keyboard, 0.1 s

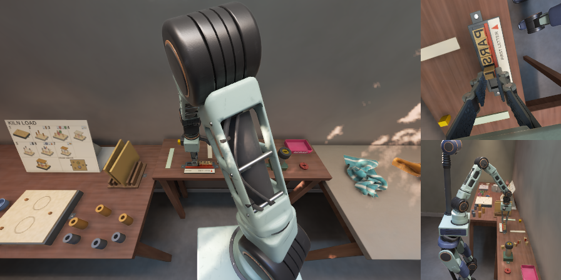R -78 596 416, -1 100 0, 0 0 -100, 21. Base. Camera 659, 0 73 68, 100 0 0

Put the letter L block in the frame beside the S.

> d1 f4 x21
